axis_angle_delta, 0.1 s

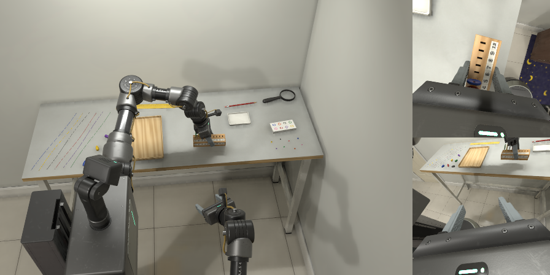R 405 152 197, -36 77 -53, 91 42 0, 76. L 461 581 74, 35 -1 -94, -3 -100 0, 49. Camera 328 -728 1519, 6 67 -74, 100 -9 -1

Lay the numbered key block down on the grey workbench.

right position: 0.0 0.0 0.0
left position: 0.1 1.1 -2.0; rotation: -0.01 0.00 1.00 2.5; gripper: 4.0
